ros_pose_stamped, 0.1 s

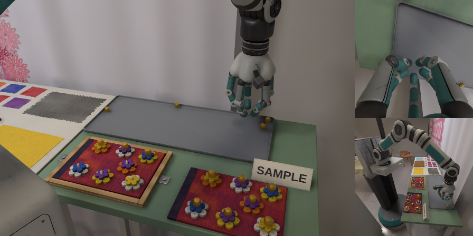R 707 -36 75, -1 0 -100, 31 95 0, 24, tips 0 -19 146, 19 -6 147, 12 16 146, -12 16 147, -19 -6 147. Base. Camera 65 -366 491, 63 56 -53, 65 -76 -3
pose: {position: {x: 0.7066, y: -0.0359, z: 0.0755}, orientation: {x: -0.157, y: -0.988, z: 0.000, w: 0.004}}
gripper: {position: 0.0236}
thumb: {thumb_x: 0.0000, thumb_y: -0.0195, thumb_z: 0.1463}
index: {index_x: 0.0189, index_y: -0.0062, index_z: 0.1469}
middle: {middle_x: 0.0120, middle_y: 0.0162, middle_z: 0.1464}
ring: {ring_x: -0.0117, ring_y: 0.0159, ring_z: 0.1466}
little: {little_x: -0.0188, little_y: -0.0064, little_z: 0.1468}
base: {forward: 0.0000, left: 0.0000, turn_left: 0.000}

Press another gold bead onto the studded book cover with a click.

pose: {position: {x: 0.7372, y: -0.0565, z: 0.0626}, orientation: {x: -0.144, y: -0.990, z: 0.002, w: 0.001}}
gripper: {position: 0.0238}
thumb: {thumb_x: 0.0000, thumb_y: -0.0193, thumb_z: 0.1463}
index: {index_x: 0.0188, index_y: -0.0061, index_z: 0.1470}
middle: {middle_x: 0.0120, middle_y: 0.0163, middle_z: 0.1463}
ring: {ring_x: -0.0115, ring_y: 0.0153, ring_z: 0.1458}
little: {little_x: -0.0180, little_y: -0.0056, little_z: 0.1462}
base: {forward: -0.0001, left: 0.0000, turn_left: 0.000}
